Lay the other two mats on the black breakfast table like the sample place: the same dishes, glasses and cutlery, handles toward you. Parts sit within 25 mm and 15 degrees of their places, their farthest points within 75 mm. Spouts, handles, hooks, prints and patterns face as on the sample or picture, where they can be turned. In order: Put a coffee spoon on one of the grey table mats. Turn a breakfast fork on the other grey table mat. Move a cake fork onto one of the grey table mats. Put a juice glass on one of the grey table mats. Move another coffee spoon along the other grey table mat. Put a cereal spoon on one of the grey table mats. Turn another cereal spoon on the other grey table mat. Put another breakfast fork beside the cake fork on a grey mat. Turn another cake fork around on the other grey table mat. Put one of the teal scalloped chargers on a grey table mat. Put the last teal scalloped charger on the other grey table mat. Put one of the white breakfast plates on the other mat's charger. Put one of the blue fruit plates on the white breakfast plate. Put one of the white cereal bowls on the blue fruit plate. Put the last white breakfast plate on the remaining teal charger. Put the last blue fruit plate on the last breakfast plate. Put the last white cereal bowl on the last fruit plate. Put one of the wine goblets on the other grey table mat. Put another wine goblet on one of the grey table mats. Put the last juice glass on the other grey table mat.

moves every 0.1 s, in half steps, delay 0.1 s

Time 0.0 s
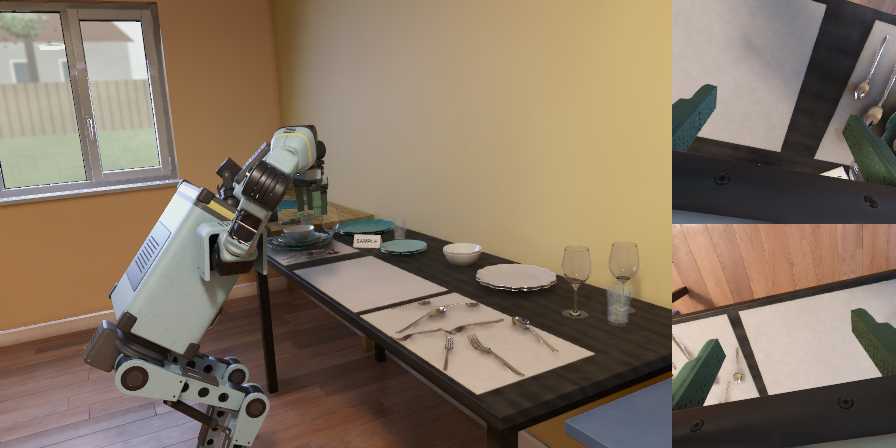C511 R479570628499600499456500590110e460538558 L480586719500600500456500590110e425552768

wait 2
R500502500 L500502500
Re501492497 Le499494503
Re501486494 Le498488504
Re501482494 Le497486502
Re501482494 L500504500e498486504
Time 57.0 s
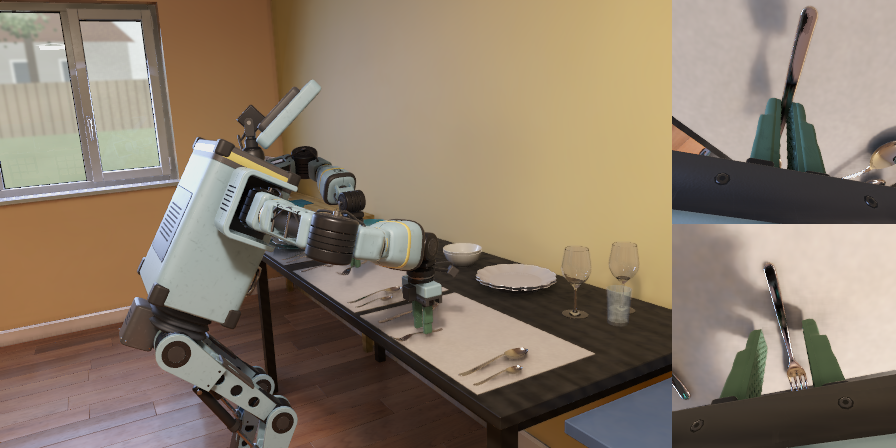C511 R548637562500600500541500409032e496560508 L511625673500600500587500451007e472541733

hold
R500500500
R500500500500500500468
hold
hold
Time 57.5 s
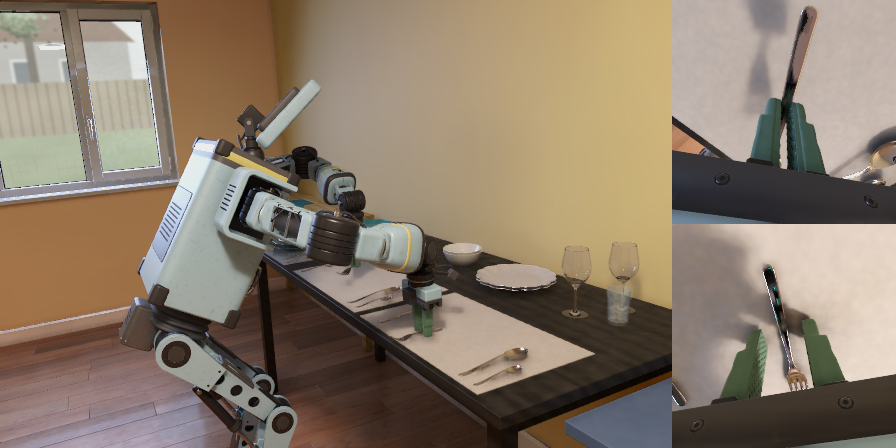C511 R548638562500600500541500409030e497561508 L510625673500600500587500451007e472541733

hold
hold
hold
hold
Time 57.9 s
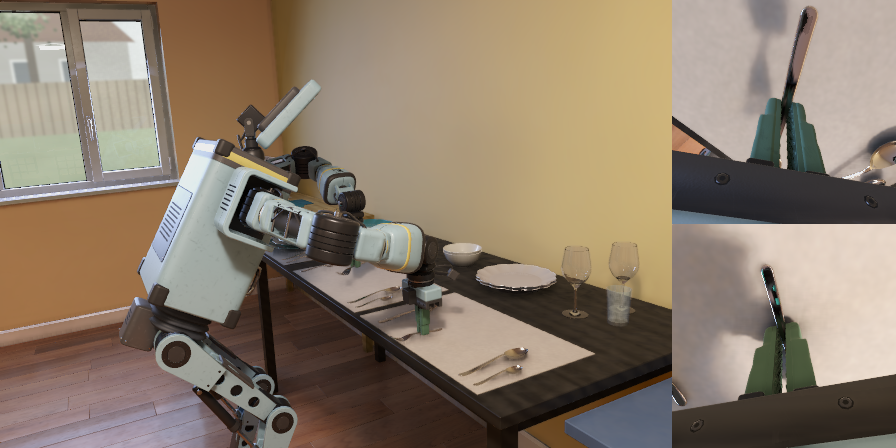C511 R548638562500600500541500409006e497561508 L510625673500600500587500451007e472541733

hold
R500482500 L495500506500518500500
R498464501500496500500 L490500514499538498500
R494452509500478500500 L486498519499554498500
R493452517500460500500 L483498524500566500500
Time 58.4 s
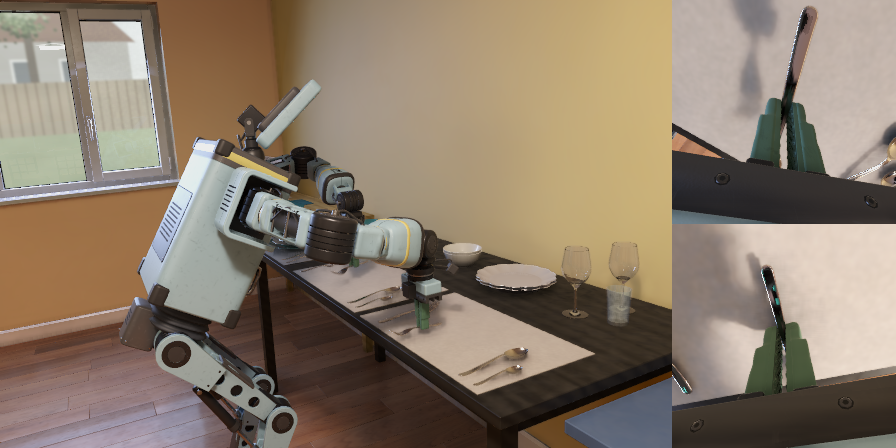C511 R548633562500600500544500410006e496560508 L509625675500600500576500435007e471542735

R490468524500446500500 L481500525501572502500
R488488528500436500500 L482500527500574500500e483498524
R487496531499432498500 L482500527500574500500
R487496531499432498500 L481500528500574500500
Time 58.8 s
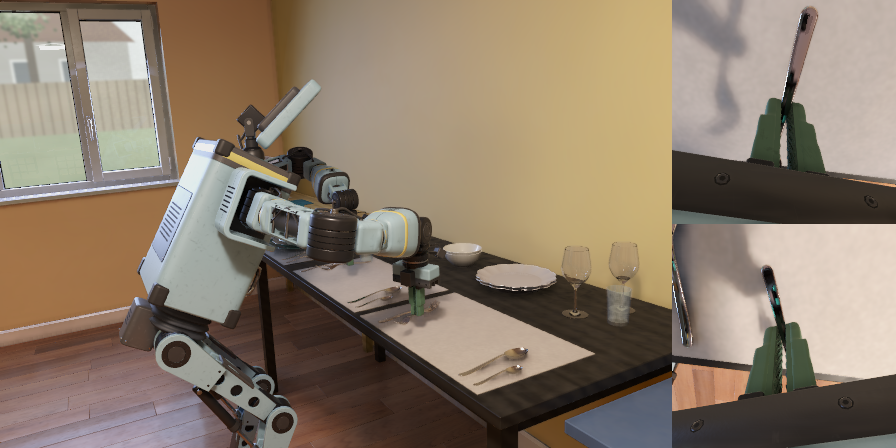C511 R545627568500600500578500437006e497559508 L505625681500600500530500405007e467542741

R486498529498432501500 L481500528500574500500
R486500529498432501500 L481498528500576500500
R486498529500432500500 L481498525501576502500e478496525
R486498529500432500500 L481500525501574502500e480496521
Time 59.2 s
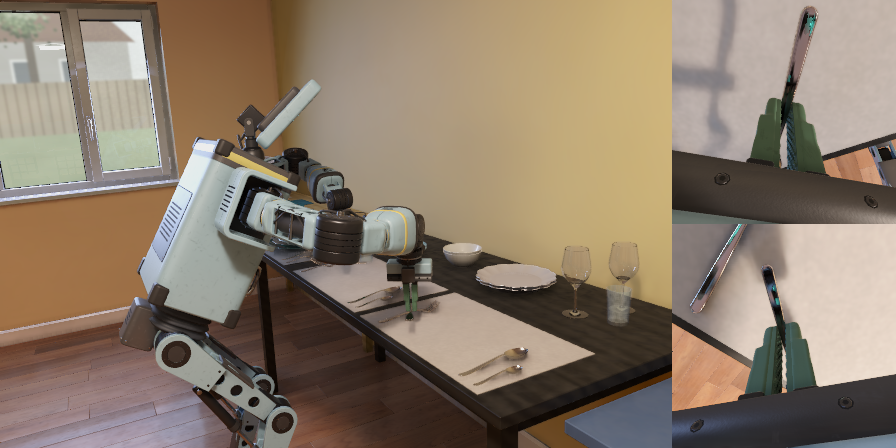C511 R542627575500600500600500491006e500561510 L500625688500600500467500406007e461543749

R486498529500432500500 L481500525500574500500e479498522
R486498529500432500500 L481500528500574500500e475496524
R487496531500432500500 L481498528500576500500
R486498529500432500500 L481500525500576500500
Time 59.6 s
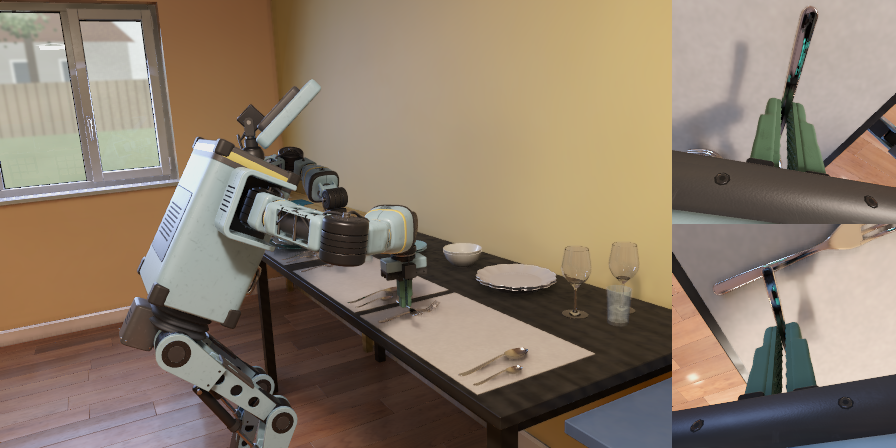C511 R539626581499600500593501536006e503562512 L496625693500600500426500433007e457542752

R488496528501432497500e514498510 L481500525500574500500
R486498529499432498500 L479500526501574502500
R486496529500432500500 L482498527502574499500e475498520
R486498529500432500500 L482498527502576499500e475494517
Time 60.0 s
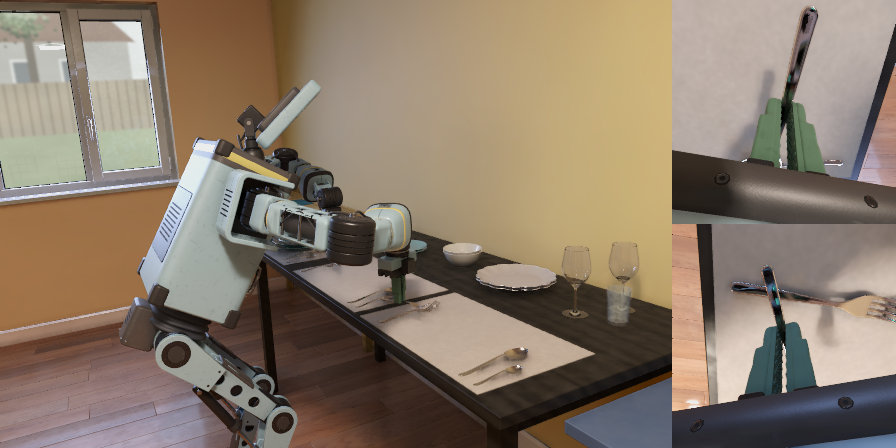C511 R536626587500600500563500578006e506563515 L492625698500600500401500484007e452543758

R486498529500432500500 L482500527501576502500e475494517
R486498529500432500500 L479500526501574502500
R486496529500432500500 L482498527500574500500
R486498529499432498500 L482498527500576500500
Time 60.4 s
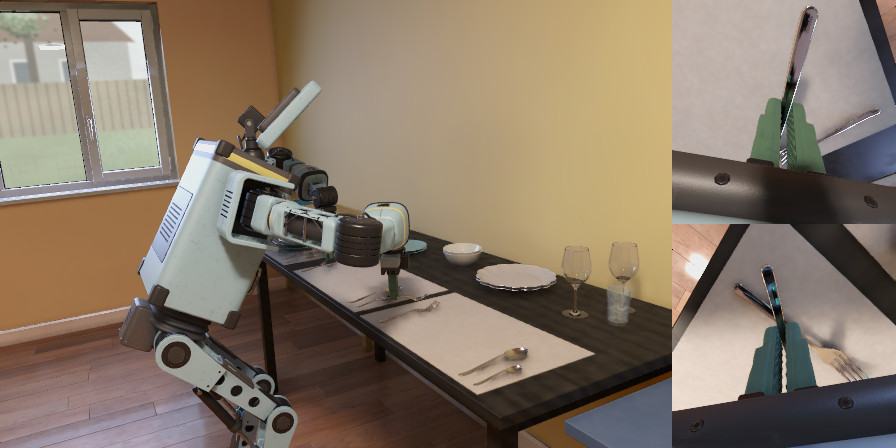C511 R533625593500600500515500599006e510565519 L488625704500600500408500540007e446542762

R488504528499432498500 L479502526500574500500e469500519
R488512528500436500500 L481506525501572502500e474498515
R490530521500452500500 L485526520501562502500e485508510
R494548512500470500500 L489548515500546500500
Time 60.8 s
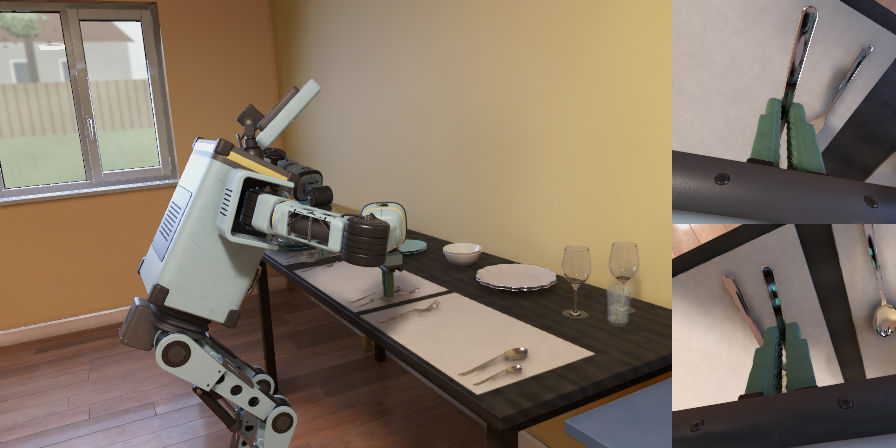C511 R530627600500600500466500594006e514567523 L484626710500600500443500582007e439542766

R497548507502484499500 L494550509500524500500
R501538502 L499542503
R500528500 L500532500
R500520500500500500516 L500522500501500497514
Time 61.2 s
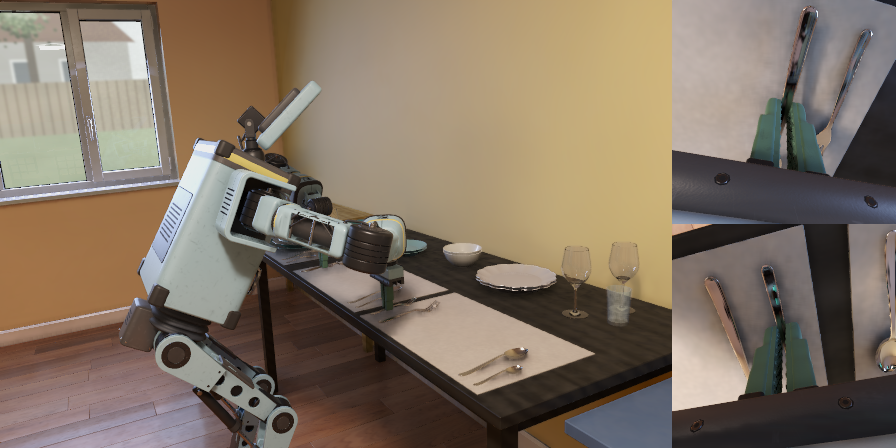C511 R530636601500600500457500590006e515571525 L483636712499600500457500590007e439548767

L500512500
R499502498 L500504500500500500500
hold
hold
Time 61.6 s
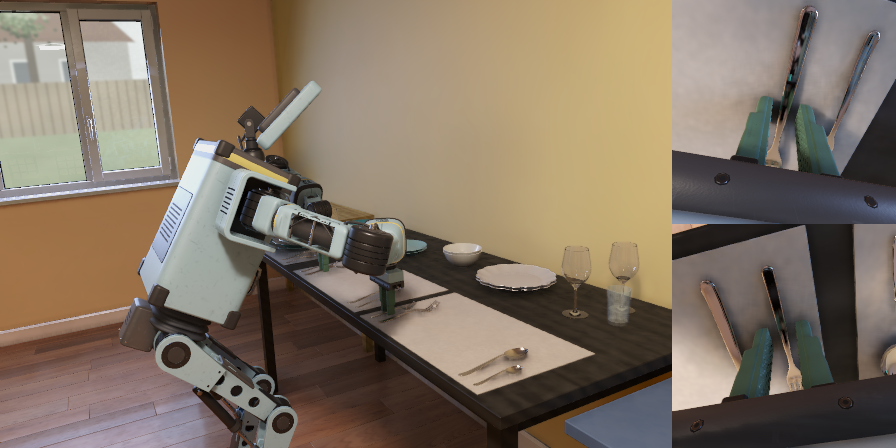C511 R530638601500600500457500590022e515572525 L483638712500600500457500590021e440550767

hold
R501478502500502500500 L500478500
R502458503500508500540e504480502 L501452502500498500500
R504448517500528500540 L505424504500486500500
R509450530500550500540 L508408509500470500540
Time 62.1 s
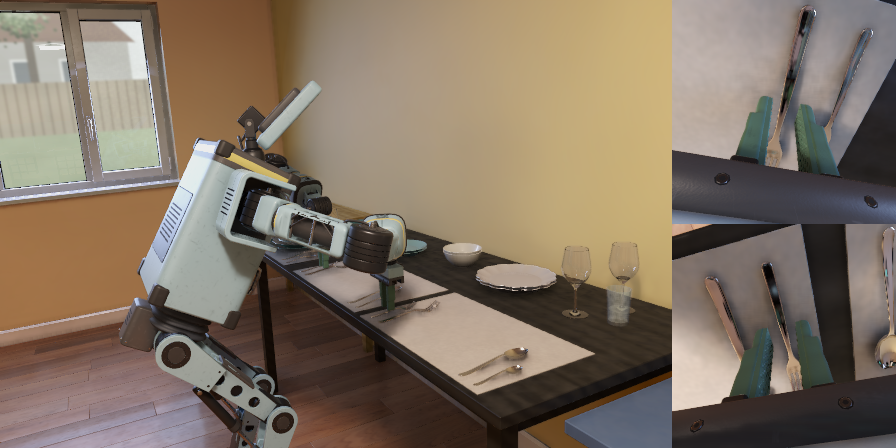C511 R530634601500600500459500591022e515570525 L483633712500600500456500590021e438547767

R513466540499566498540 L516416516502450499540e478456503
R515482543501572497539 L523438523502434499540e487466499
R516488545501576497500 L524462525502426499540e493476497
R516490545499578498500 L524480525502424499540e501484494
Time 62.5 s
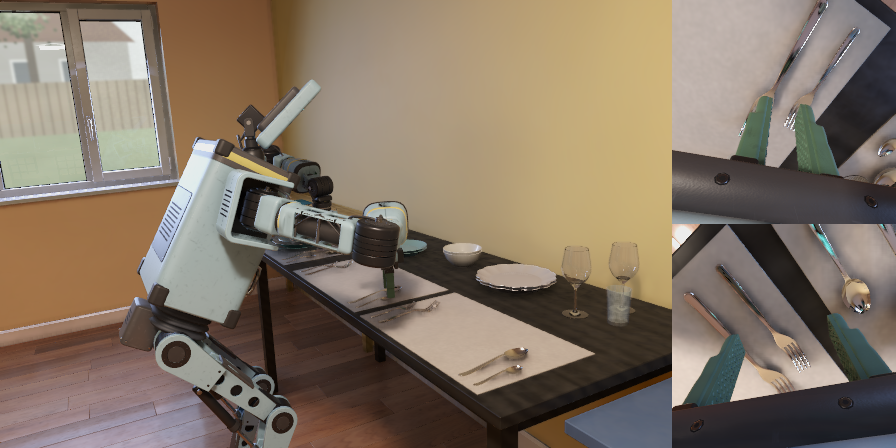C511 R532626609502600500504500600080e521570532 L486616715501600501428500569021e434538767

R514490544499576498500 L524492525503424498540
R514488544501576497500 L525494526503424498540
R514490544499576498500 L523498526503424501536
R514490544497578499500 L523498523503424501500e510490493
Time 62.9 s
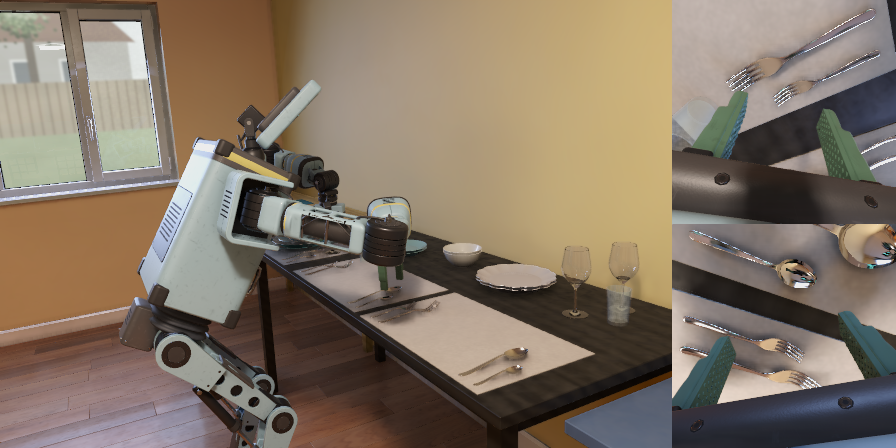C511 R536623619503600497558500581090e526572543 L492613721501600504402500517068e434536767

R514490544497578499500 L523498523503424501500
R514490544499576498500 L524496525503424501500
R512490542499576498500 L522498524503424501500
R512490542497576499500e514498551 L522496524504424502500
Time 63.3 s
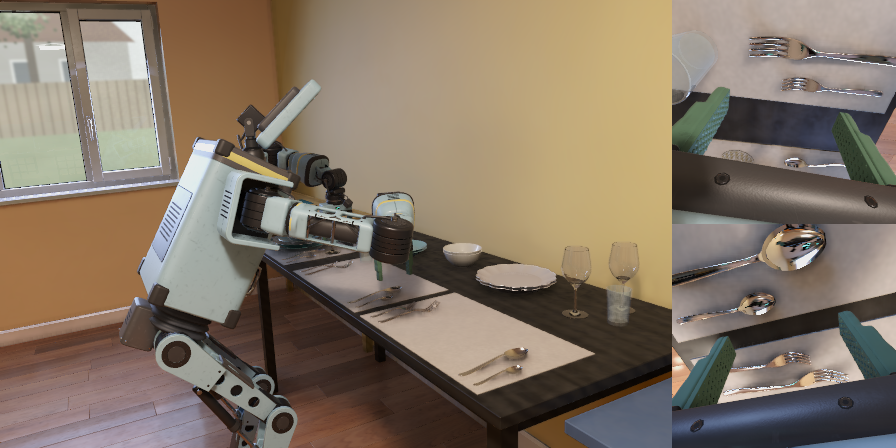C511 R539621629502600493594501535090e531574555 L497612726497600505408499460090e437535765

R514490544496576501500e515488553 L523496523504424502500
R512490545497578502500e514478549 L523496523501424502500
R512488545498578501500e511480548 L523496523501424502500
R512488545498576501500e506494544 L523496523502424503500
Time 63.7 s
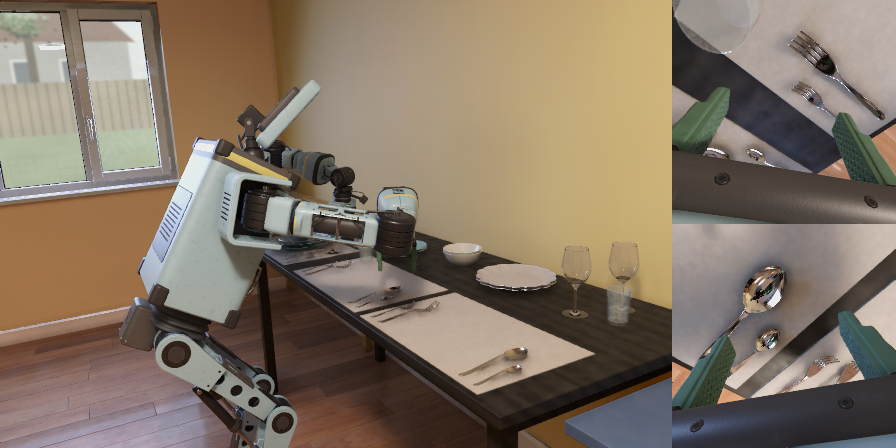C511 R541619638497600491597501477090e534572567 L502611731492600504446499416090e440535763

R511490544497576502500e504502544 L522498521501426504500
R512490545497576502500e505482543 L524498520499426503500
R513488547498576501500e505476538 L525496522501424502500
R512488545499576503500e502488538 L525496522499424503500
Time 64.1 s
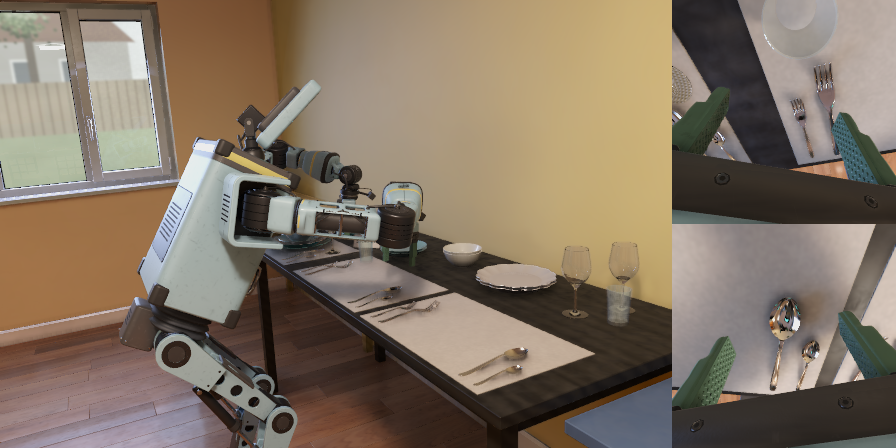C511 R544616650491599492563500422090e535568579 L508611737488599499508500400090e444535761

R512490545499576503500 L524498520499424503500
R513490547499576503500 L524498520499424503500
R513490547501576504500 L525496522498424501500e508498494
R513490547501576504500 L525496522497426502500e507494493
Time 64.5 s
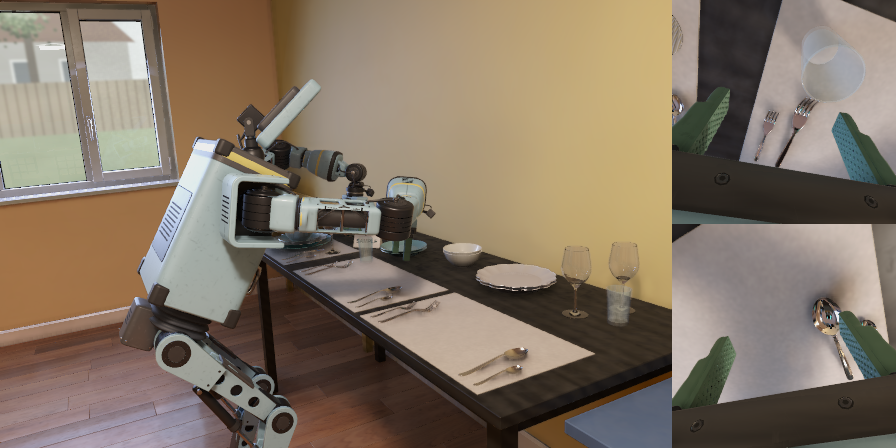C511 R546614659487599497517500401090e535568585 L512610741489599492556500417090e445535760

R514488549501576504500 L526496521497426502500e508500494
R514488549499576503500 L526498521498424501500
R516488547501576502500 L526498523498424501500
R516488547502576503500 L526496523496424501500
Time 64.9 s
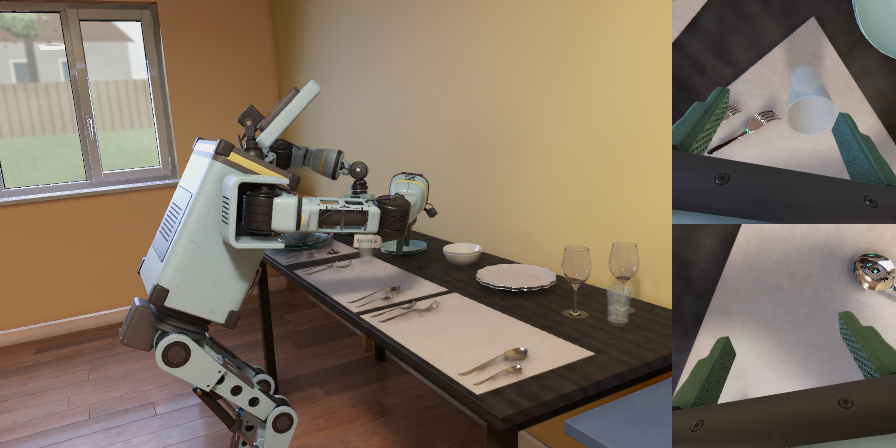C511 R549612669485599506460499409090e534568593 L518609746494599485592500462090e447535759

R515490546502576503500 L526496521496426501500
R514490544504572502500 L526496521497430499500e498508504
R513492537503558501500 L523498518499442498500e496508505
R511494526501544502500 L515498514498456501500
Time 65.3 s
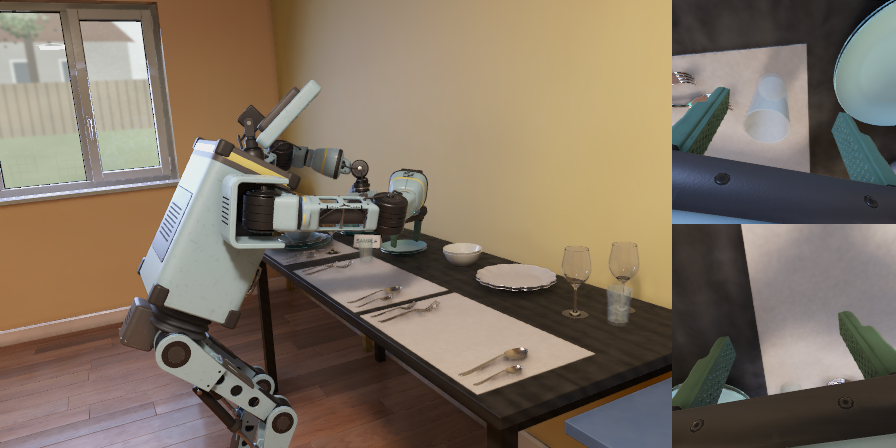C511 R553609681491598516414500450090e533567600 L525608751504598482597500522090e447537760

R505498514501524502500 L508498509498476501500
L504500502
R500500500
hold
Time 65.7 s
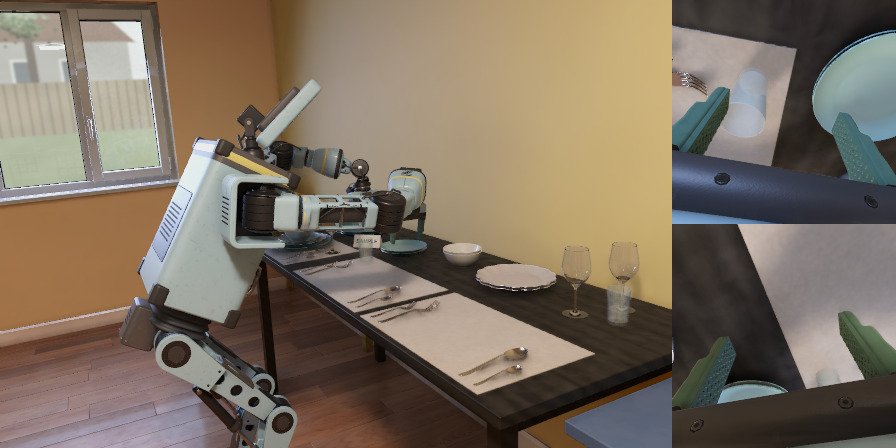C511 R554608683493598517407499464090e532566601 L526608753507598482593500537090e447537760

hold
B501502501
B504505502
B507508503
B509512504
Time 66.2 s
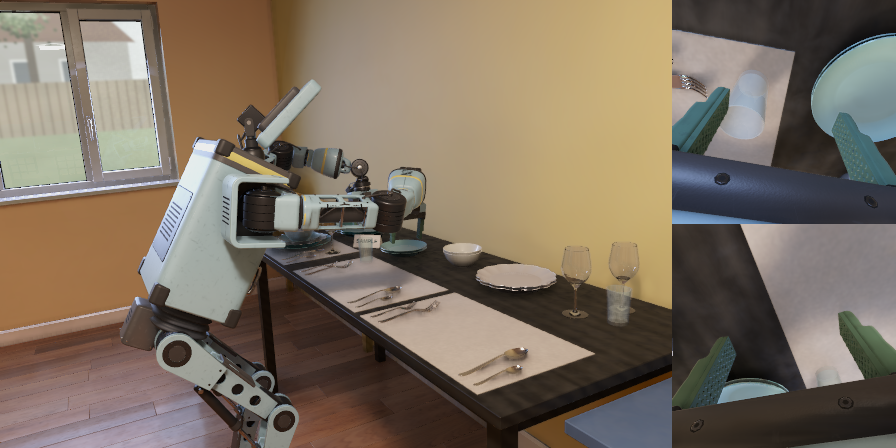C511 R554608686493598518407500463090e533566604 L526608755507598482593500537090e447537762

B511515505
B513518506
B515521508
B518524509
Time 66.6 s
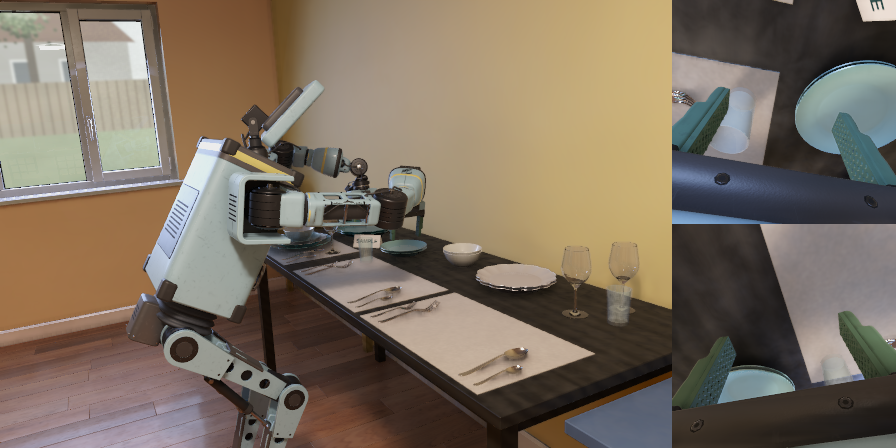C511 R555608696492598517408500461090e535566612 L526608765507598482592500539090e447537769

B520527510
B521529510
B523531511
B524533512
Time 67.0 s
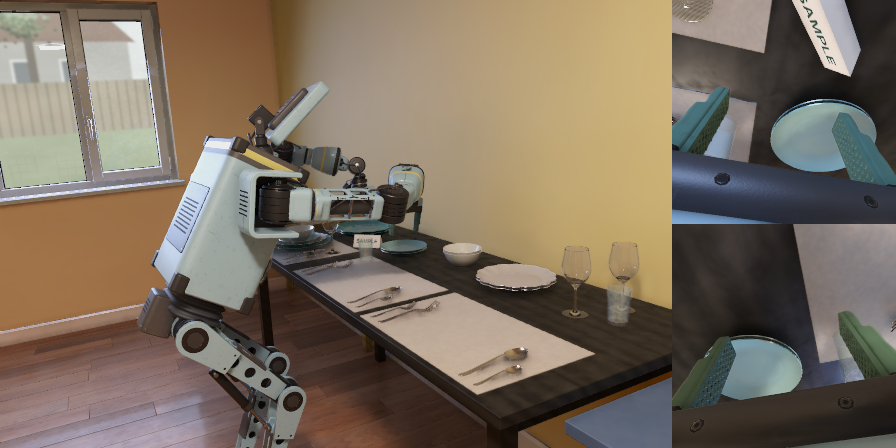C511 R555608716492598517409499458090e538566630 L524608783508598482591500542090e445537784

B525535513
B526536513
B528537513
B528538514
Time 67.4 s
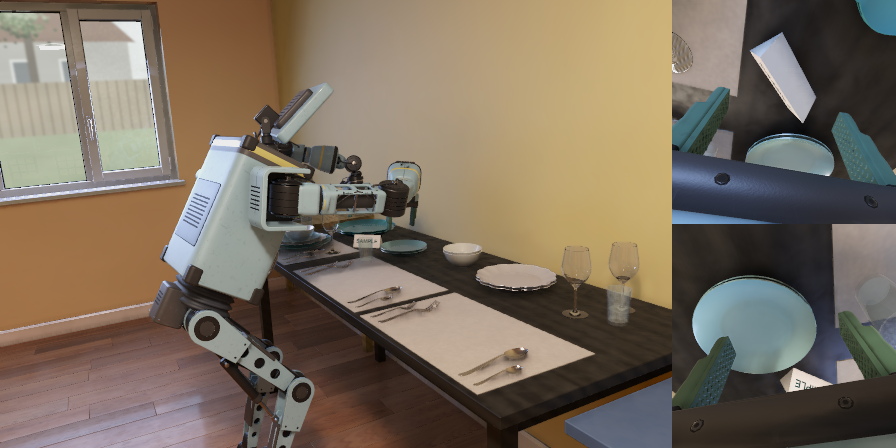C511 R555608741491598517411500455090e541566654 L522608807508598483589500545090e443537804

B528539514
B528539514
B528539514
B528538514
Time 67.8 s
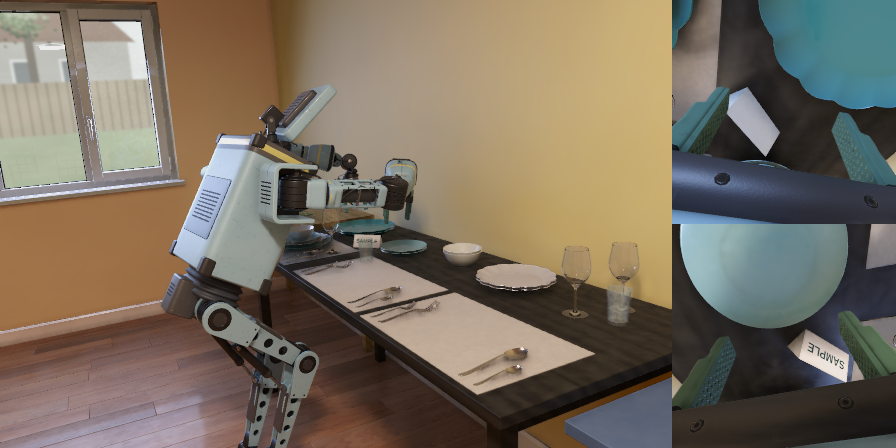C511 R555608768490598516413499451090e544566680 L518608833509598483587500549090e439537826

B527537513
B526536513
B525535512
B524533512
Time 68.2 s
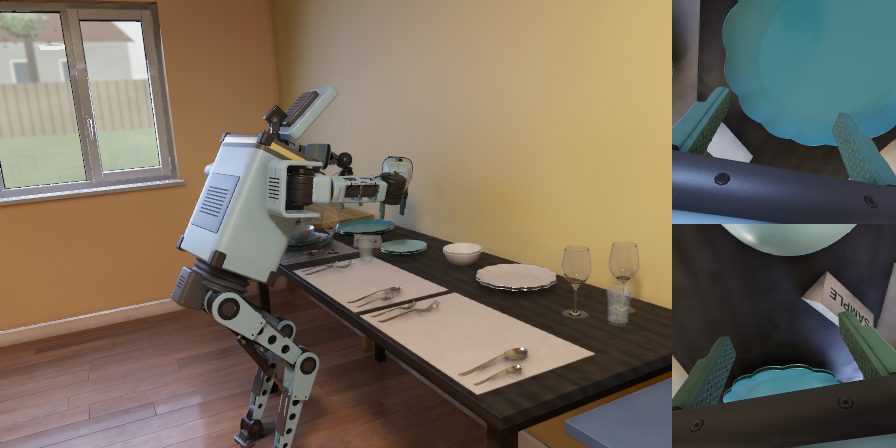C511 R553608793490598516415499447090e546566706 L513608857510598483585500553090e435537847

B523531511
B521529510
B519526509
B518523509
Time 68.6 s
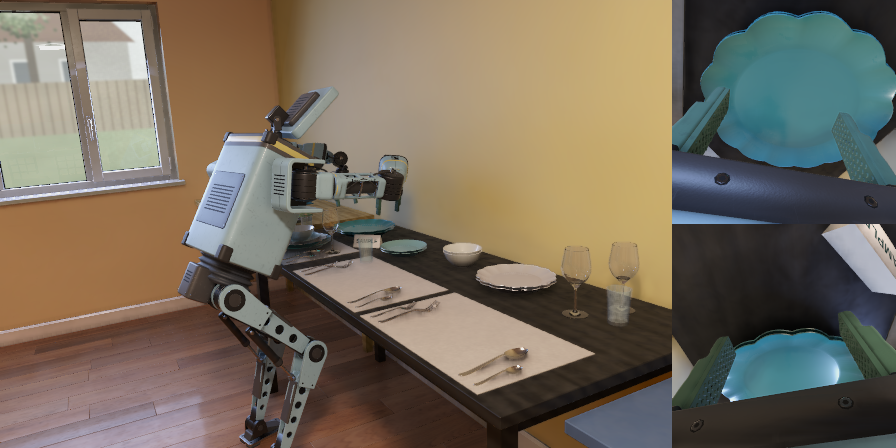C511 R550609815489598515417499445090e546566727 L509608876510598484583500555090e430537865

B516521508
B513518507
B511515505
B508512504
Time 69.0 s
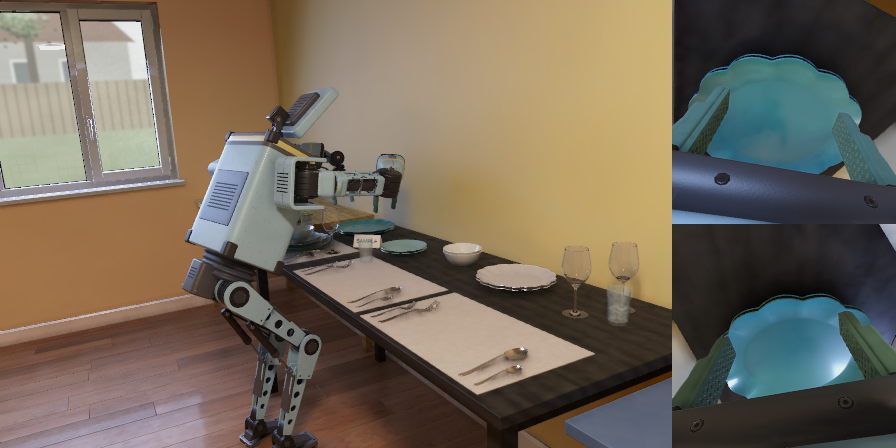C511 R548608830489598515418499443090e546566745 L505608891511598484582500557090e427537879

B506508503
B504504502
hold
hold
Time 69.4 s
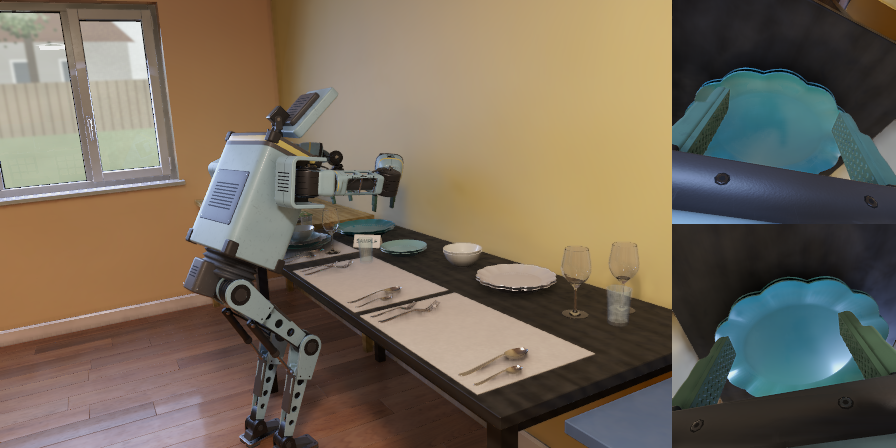C511 R547608833489598515418499442090e546566748 L504608894511598484582500558090e426537882

hold
hold
hold
hold
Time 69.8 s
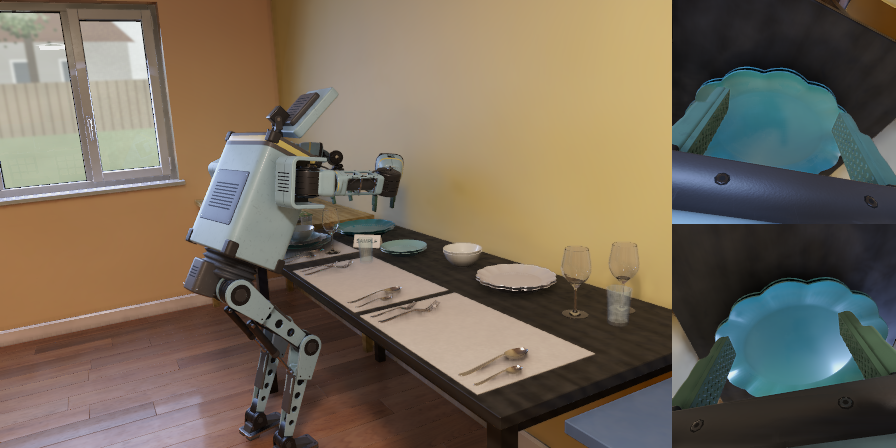C511 R547608833489598515418499442090e546566748 L504608894511598484582500558090e426537882

hold
R502524492495500496500 L503524498505500504500
R504550485490500492500 L508550497510500508500
R507572485490500492500 L508574497510502508500
R505578489493502493500 L506580498508500504500e518546502
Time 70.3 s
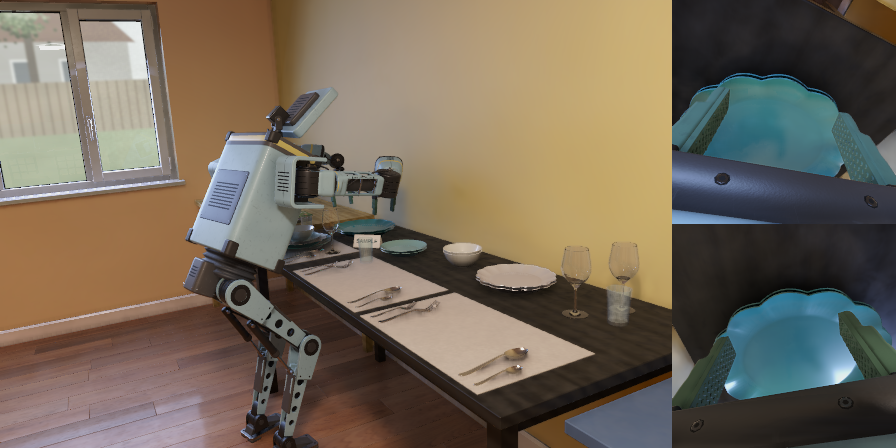C511 R548614831491599512418500442090e546568748 L505614893508599488582501558090e429538881

R502572492 L502574499506500501500
R501556497 L501558502503500501500
R502542499 L502540499
R498530501 L501530497
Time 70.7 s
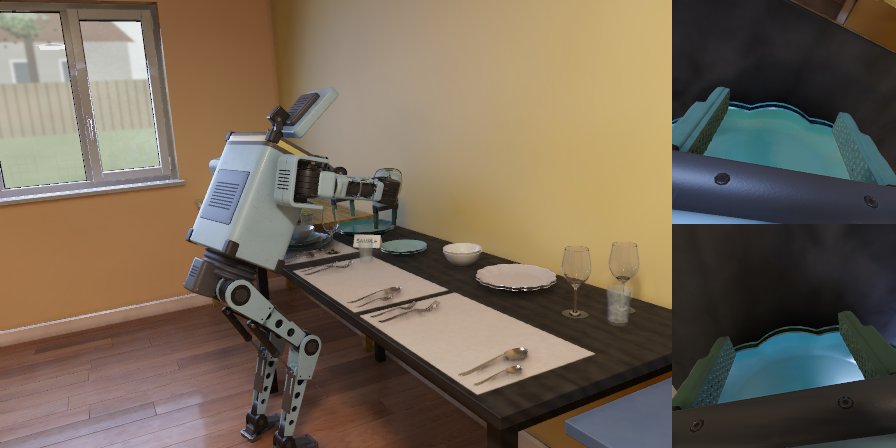C511 R549629830495600508418500443090e545575748 L506629893506599492582500557090e432547881

R492514510501498502500 L506516491499502498500
R486504519501496502500 L512506482498502497500
R486500522503496501500 L515498480498502497500
R485500520504496502500 L514498478497504499500
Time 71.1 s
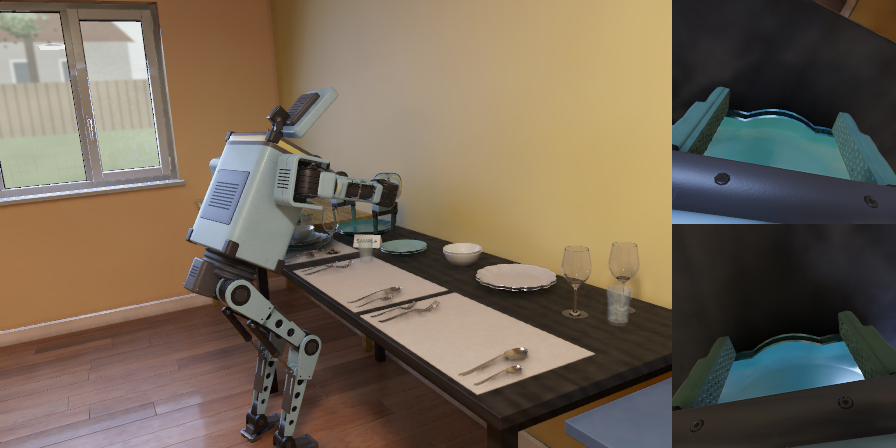C511 R547633832494599508419500442090e543577750 L507633891506599491582500557090e433550881

R482498520 L516498477496506498500
hold
hold
R482478520 L516480477495504496500
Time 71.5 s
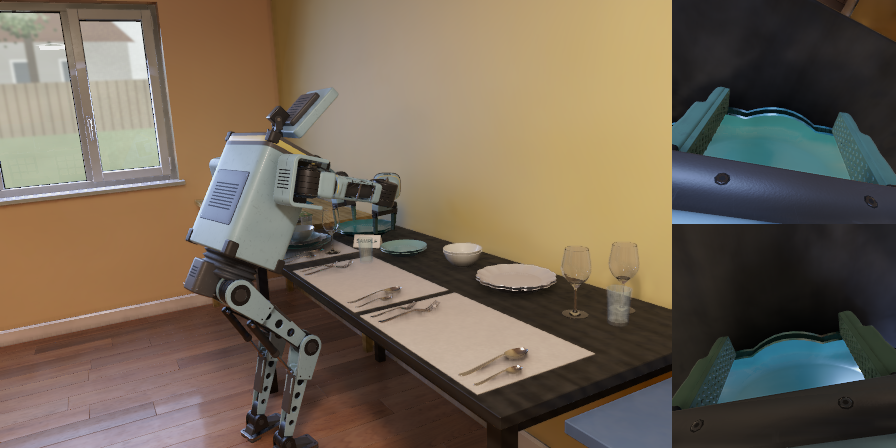C511 R548633832494600508418500442091e543577751 L507633891506600492582500558090e434549880

R484456519505498504500 L516458474
R486424507 L522426465
R489408491508500504500 L528410449
R501414460508502504500 L547414421494508495500
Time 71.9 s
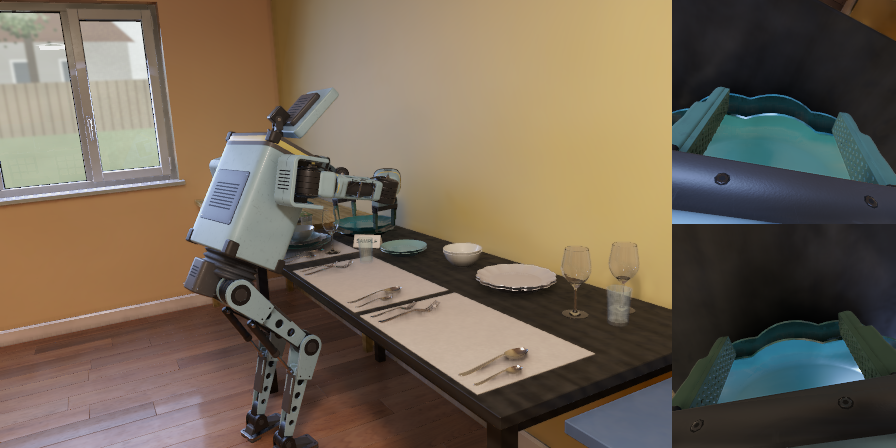C511 R548626831495600507418500442090e544573750 L508626891505600492582500558090e433545880

R513430430508506504500 L562430393492512496500
R518440417508506504500 L569442382492512496500
R517446420508504504500 L565448384492510496500
R510454437508504504500 L554456399492510496500
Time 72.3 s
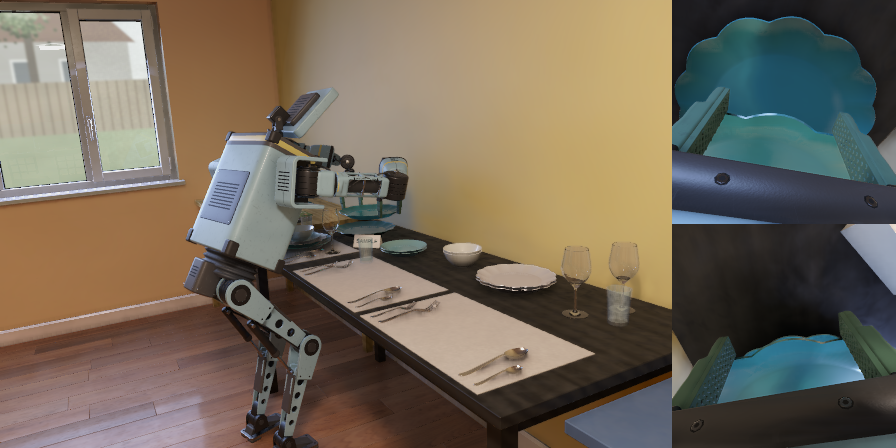C511 R554611814495600507415500447091e553568734 L517612876505600492584500554090e439537875

R503464459508502504500 L543466419492508496500
R495478489 L529480443
L518488463
R482492520
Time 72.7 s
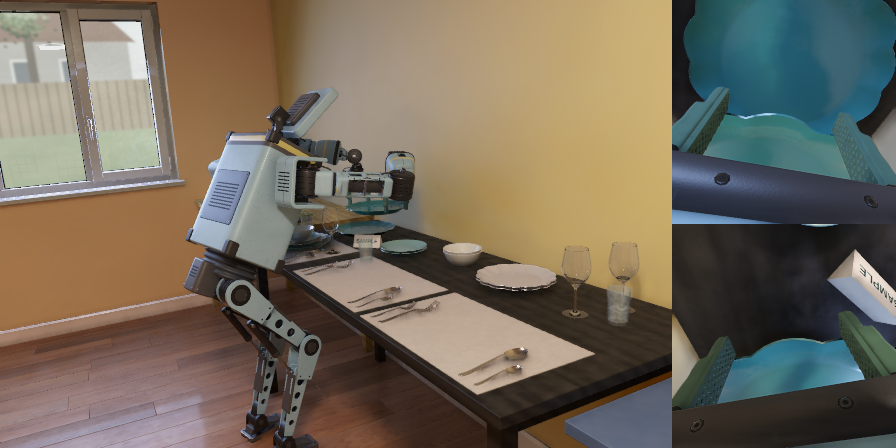C511 R559605801495600508413500450091e556566721 L524606864504600492586500550090e446535870

R482492520
hold
hold
B499500495
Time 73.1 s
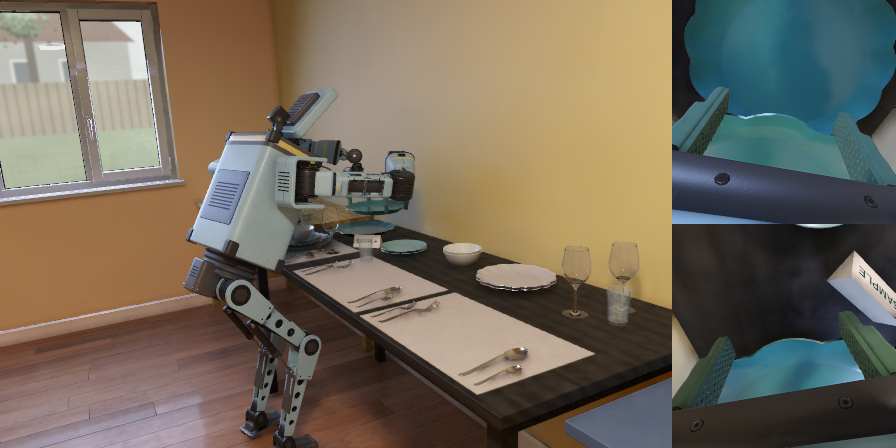C511 R559605801495600507413500450091e556566721 L524605864504600492587501550090e446535870

B496501485
B494503474
B491504464
B489505455
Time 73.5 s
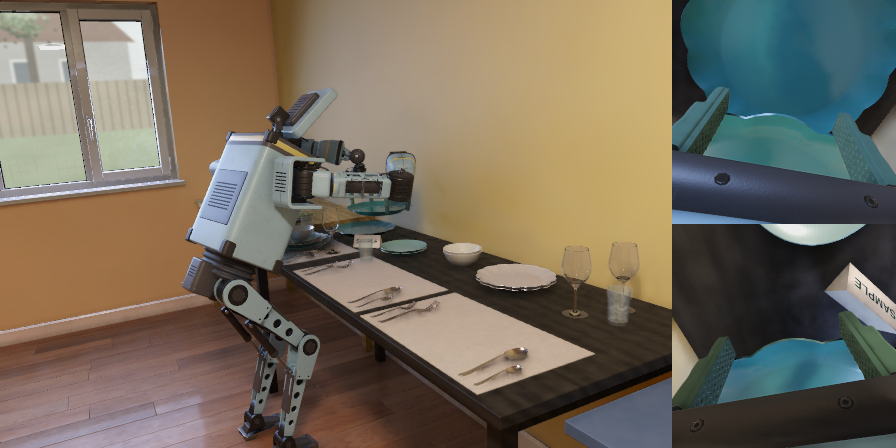C511 R560605795495600507411499454091e553566715 L527606859504600492589501546090e450535868

B488506447
B486506439
B484507433
B483508428
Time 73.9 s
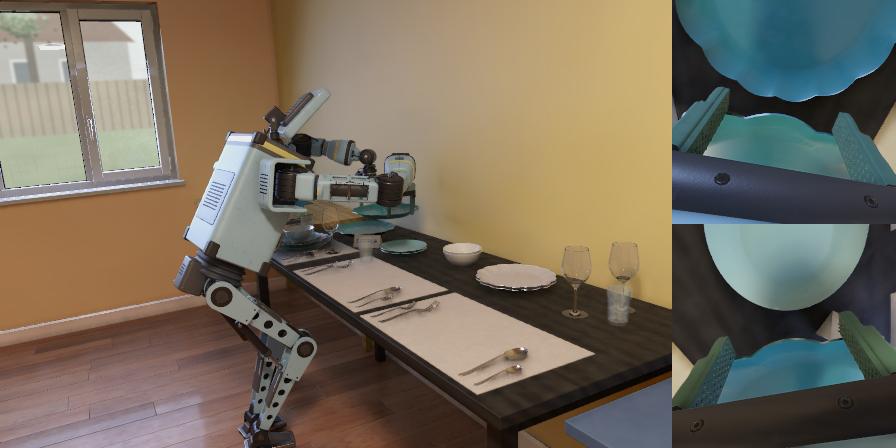C511 R560605767497600508404499471091e536566686 L540606836502600491596501529090e467535858

B483508425
B482508423
B482509422
B482509423
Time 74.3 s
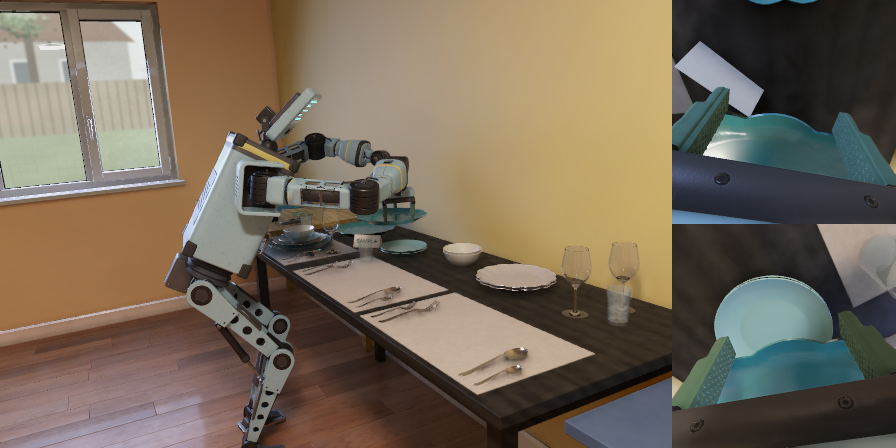C511 R554605736499600509400499491091e517566665 L548606808500600491600501509090e480535846

B483508425
B484508428
B485507433
B486506440
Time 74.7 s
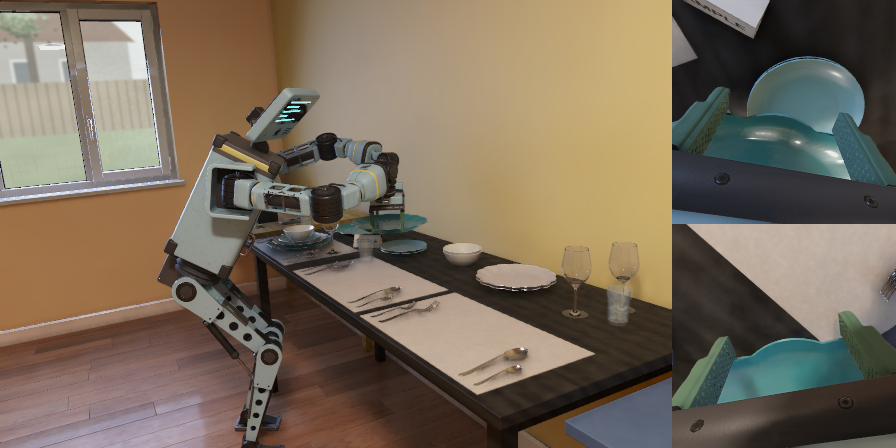C511 R539605704501600509401499514091e488566643 L551605776498600491599501486090e493535828

B487506448
B489505456
B492504465
B494502475
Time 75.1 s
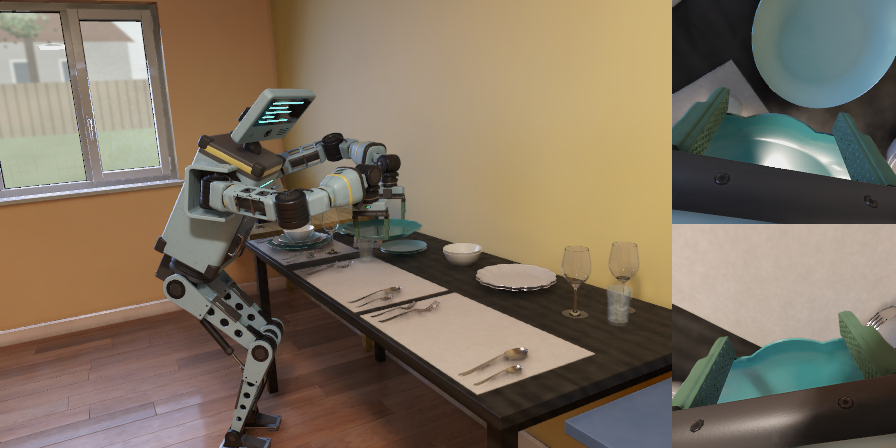C511 R523605683502600509405500532091e460566631 L547605751497600492595501468090e500535812

B497501485
hold
hold
hold
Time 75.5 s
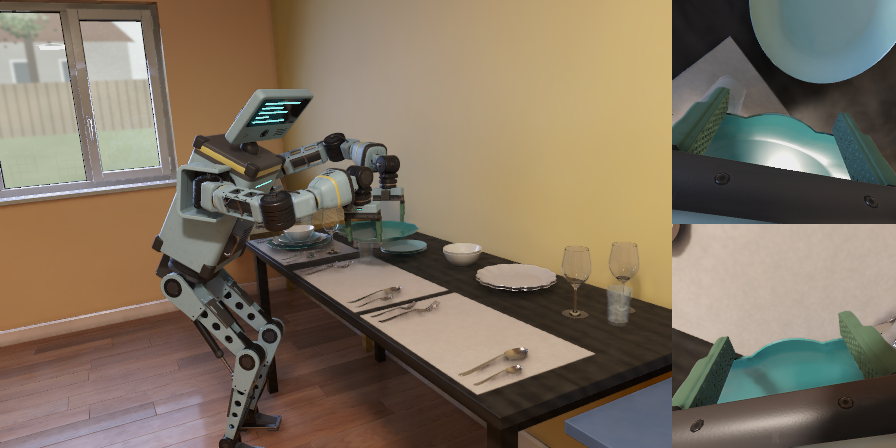C511 R520605678503600508407500535091e456566630 L546605745496600492594501465090e501535809

hold
hold
R486494497507500495500 L476494444491506501500
R469496466507504495500 L464496413491508501500
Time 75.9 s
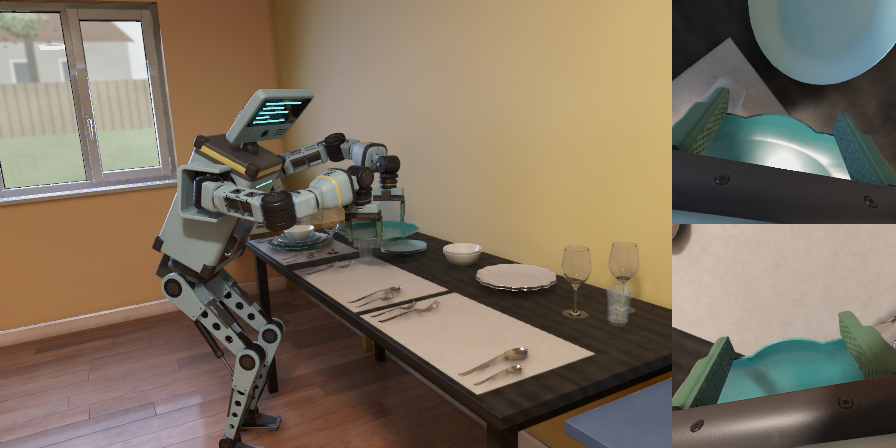C511 R520605678503600508406500535091e456566630 L546605745496600492594501465090e501535809

R450496435509506496500 L450496379492510503500
R441502419509506496500 L443502362492512503500
R441522419507506495500 L441524363492512503500
R448544432505506497500 L446544377492512503500
